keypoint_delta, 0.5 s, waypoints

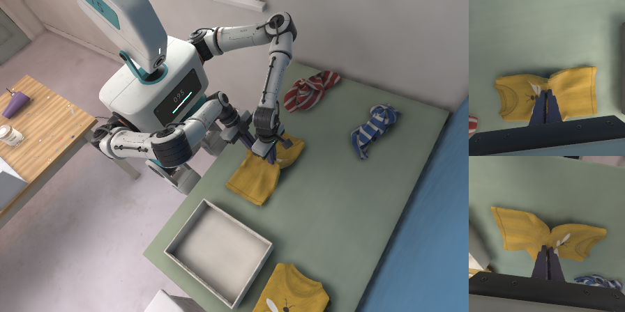R -94 919 544, 41 86 -30, 59 0 81, 5. L -42 923 506, 0 100 0, -59 0 -81, 5. Base. Camera 1004, -17 85 50, 98 20 0

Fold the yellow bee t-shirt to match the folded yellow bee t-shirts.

R500501500491500488509500512 L500501500491500488509500512 B500500500
